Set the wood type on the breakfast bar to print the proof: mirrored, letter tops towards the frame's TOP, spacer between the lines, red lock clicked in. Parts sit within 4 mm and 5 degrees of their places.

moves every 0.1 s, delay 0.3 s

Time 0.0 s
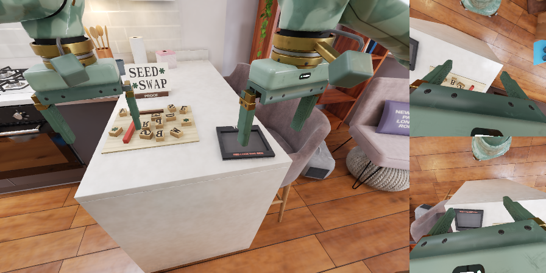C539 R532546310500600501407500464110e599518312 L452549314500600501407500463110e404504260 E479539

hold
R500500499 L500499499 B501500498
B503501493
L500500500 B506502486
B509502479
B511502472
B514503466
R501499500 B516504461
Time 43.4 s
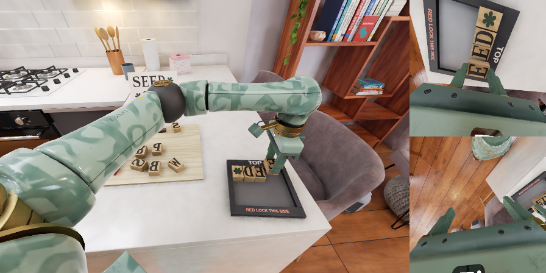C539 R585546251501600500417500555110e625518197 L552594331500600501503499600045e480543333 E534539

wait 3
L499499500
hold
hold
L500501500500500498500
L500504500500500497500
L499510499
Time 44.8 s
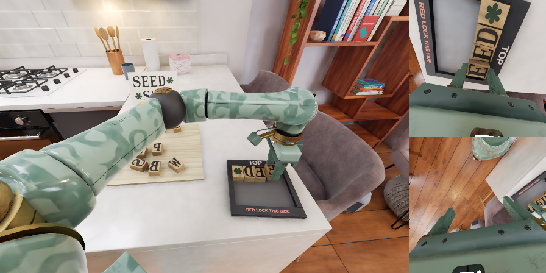C539 R585546251500600500417500555110e625518197 L552599331503600501504499600045e479547334 E534539

L495501502
hold
hold
hold
L498500501500500500510
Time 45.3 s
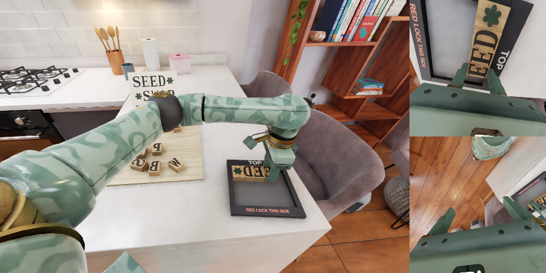C539 R585546251500600500417500555110e625518197 L551602332503600501504499600045e476549334 E534539

L498500501500500500509
hold
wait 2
L499500500
L500498499
L498487501
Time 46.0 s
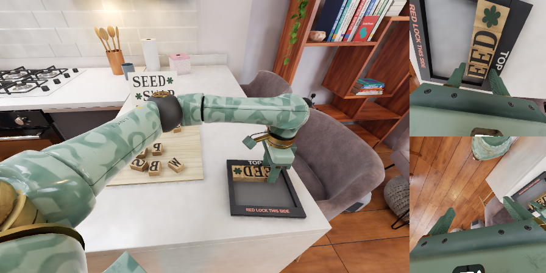C539 R585546251500600500417500555110e625518197 L550602332503600501504499600054e476549334 E534539

L493474504
L481467514500499500500
L468466524500497500500
L458475532499495501500
L451486536499494501500
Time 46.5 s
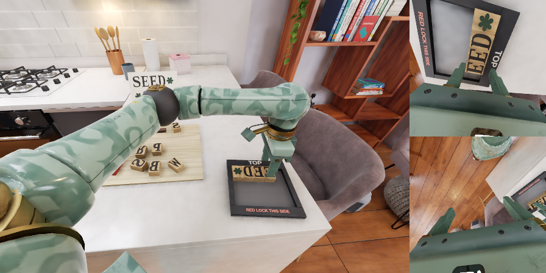C539 R585546251500600500417500555110e625518197 L546593335503600501503499600054e472543336 E534539

L449494538500493501500
L448498539500492501500
L448501539500491501500
L449504538500491501500
L449505538500491501500
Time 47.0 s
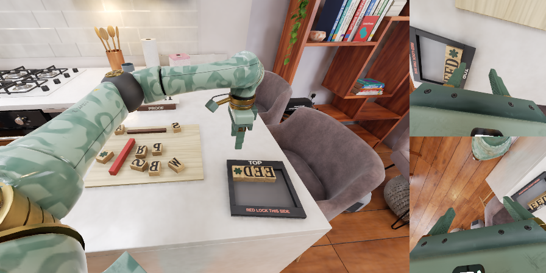C539 R585546251500600500417500555110e625518197 L520585354503600500491500600054e449539339 E534539

L449505538500491501500
L449505538500491501500
L450506538500491502500
L452507536500492502500
L456507533500493501500
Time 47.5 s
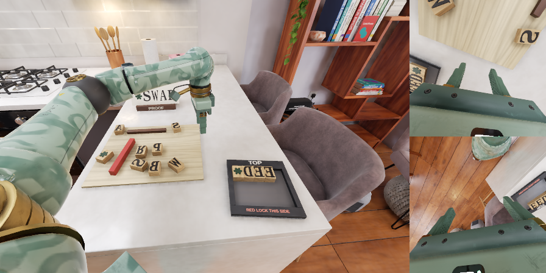C539 R585546251500600500417500555110e625518197 L495588374502600500475500597054e433541337 E534539

L465507526501495500500
L477507517
L489504508
hold
hold
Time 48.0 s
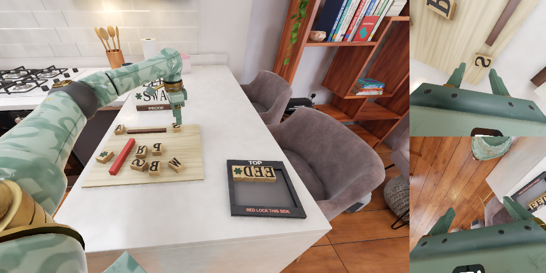C539 R585546251501600500417500555110e626518197 L470592392501600500463501593054e425544335 E534539

hold
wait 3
L501500500
hold
hold
L500499499
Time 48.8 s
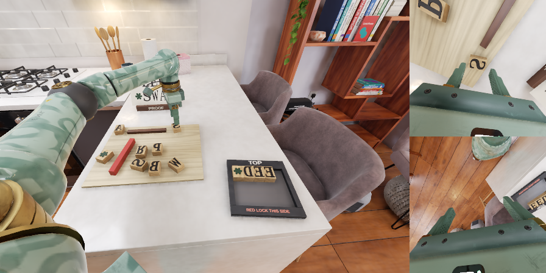C539 R585546251501600500417500555110e625518197 L470592392500600500464500593054e425544335 E534539

hold
L500502499
L500509500500499500500
L499513500
L499514499
L500513499
L500510500
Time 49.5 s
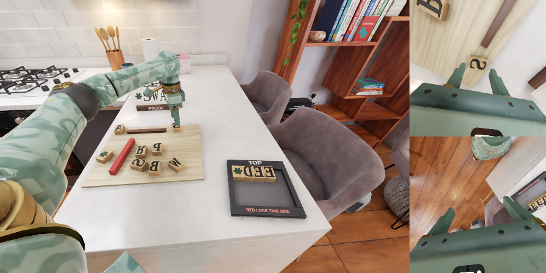C539 R585546251501600500417500555110e625518197 L470594392500600500463500593054e425545335 E534539

L500506500
L500503499
hold
hold
L499499500500500500460
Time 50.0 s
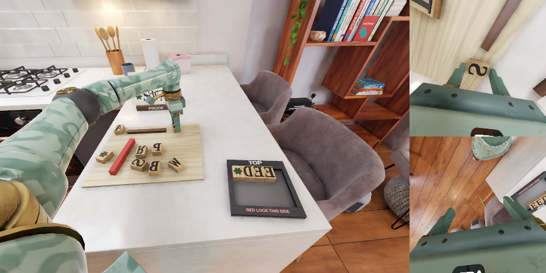C539 R585546251501600500417500555110e625518197 L470601392500600500463500593054e425547335 E534539

L499499500500500500460
L500499500500500500460
L500499499500500500490
L500497499500500500490
L501487499500500500490
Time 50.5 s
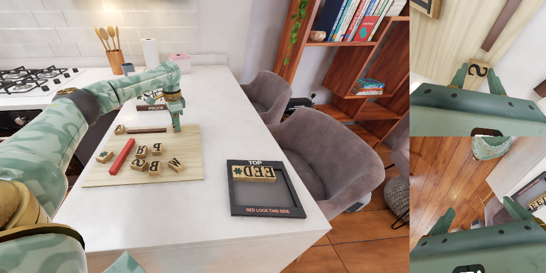C539 R585546251501600500417500555110e625518197 L470601392500600500463500593045e425547335 E534539

L504474497
L514464490500501500500
L527461481500502500500
L539470473500505501500
L547483467500507500500
L551493464499507500500
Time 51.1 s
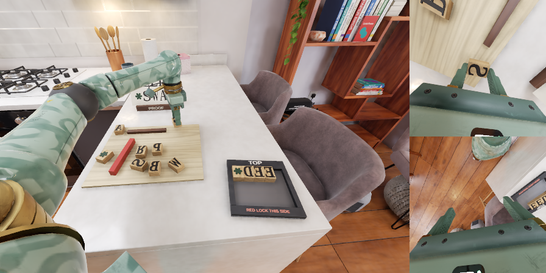C539 R585546251501600500417500555110e626518197 L473591390500600500463500593045e426543335 E534539

L551498463499507500500
L552501463500507499500
L552503464500508499500
L551505464499508500500
L551506464500508500500
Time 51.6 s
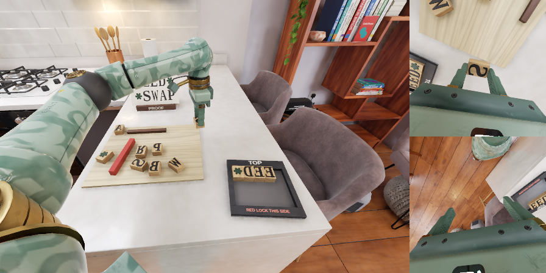C539 R585546251501600500417500555110e625518197 L498582373499600500474499597045e436538338 E534539

L552506463500508499500
L551506463500508499500
L551506464500507499500
L551507465500507499500
L548510466500507499500
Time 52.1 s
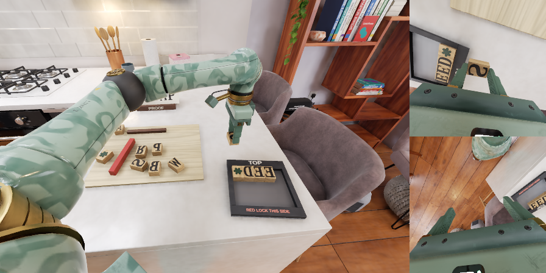C539 R585546251501600500417500555110e625518197 L530585351500600500491500600045e462538338 E534539

L544512469500506499500
L532513477
L520512486
L509507494
hold
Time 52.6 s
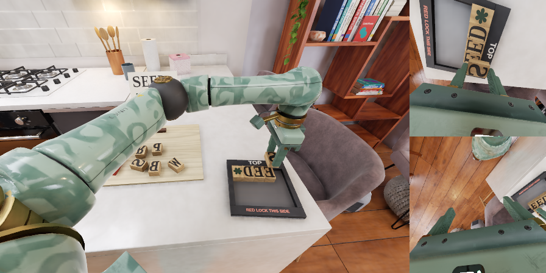C539 R585546251501600500417500555110e625518197 L555590334500600500502500600045e482541332 E534539

L499500500
hold
hold
hold
L499499500
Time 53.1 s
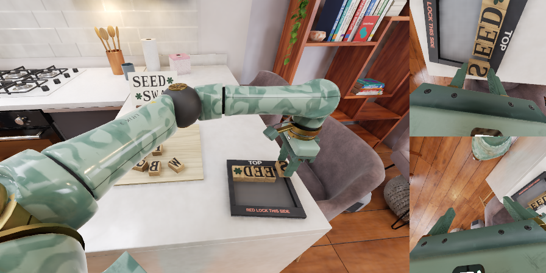C539 R585546251501600500417500555110e625518197 L560594330501600500503500600045e487543330 E534539

hold
L499499500
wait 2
L499501500500501499500
L499504500500501497500
L499508499
L499509499
L498507500
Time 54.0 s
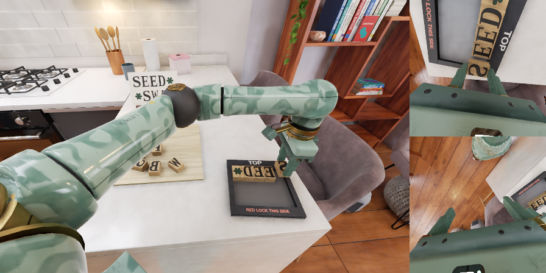C539 R585546251500600500417500555110e625518197 L560595330503600500504500600045e486544330 E534539

L496504500
L497506500
L499510500e500510499
L499509501
L499506503
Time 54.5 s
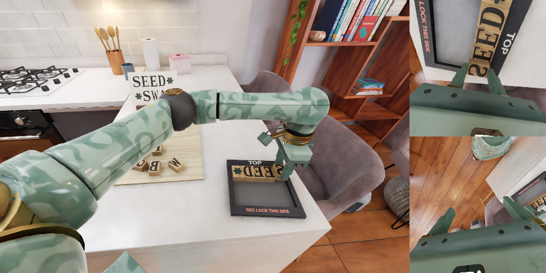C539 R585546251500600500417500555110e625518197 L559599330504600500504499600045e485547331 E534539

hold
L499501501
hold
hold
L499500501501500500510
L499500501501500500509
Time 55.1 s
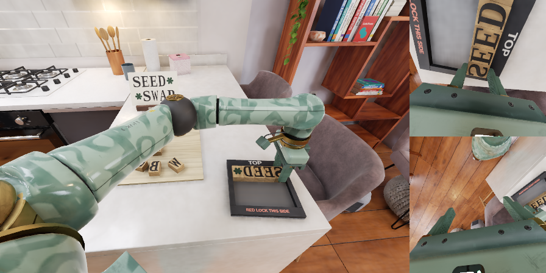C539 R585546251501600500417500555110e625518197 L559602331503600500504500600045e485549331 E534539

L499500500500500500500
hold
L499492500
L496480501
L484471507
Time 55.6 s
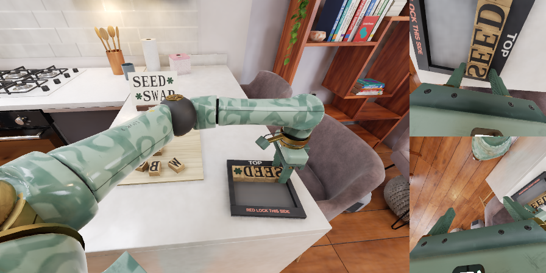C539 R585546251500600500417500555110e625518197 L559602332503600500504499600054e485549331 E534539

L468468515
L454473521500499501500
L446482525499498501500
L442491527
L441496528500499501500
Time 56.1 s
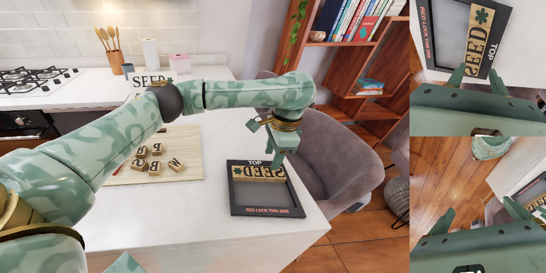C539 R585546251500600500417500555110e625518197 L546588338503600501503499600054e472541336 E534539

L440500528500498501500
L440502527499498501500
L440503527499498501500
L441504527500498501500
L441504527500498502500
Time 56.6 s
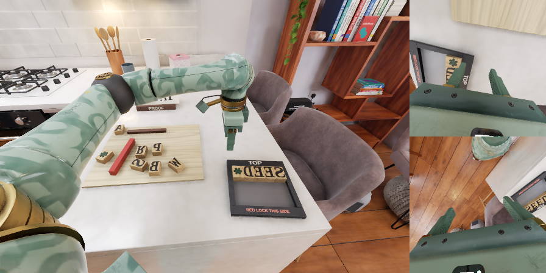C539 R585546251500600500417500555110e625518197 L514587353503600500500500600054e442541339 E534539

L441504528500498502500
L441505528500498501500
L441506527500498501500
L442506527500498501500
L442506527500498501500
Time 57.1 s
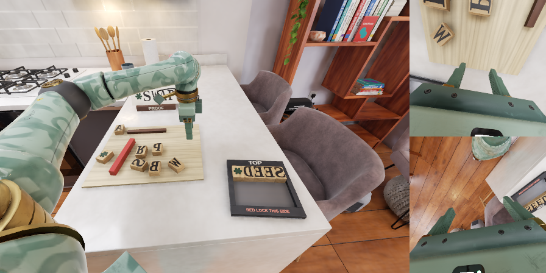C539 R585546251500600500417500555110e625518197 L484589366501600500496500600054e422542334 E534539

L443506526500498501500
L446506525501498501500
L454507522
L467507516
L481505509
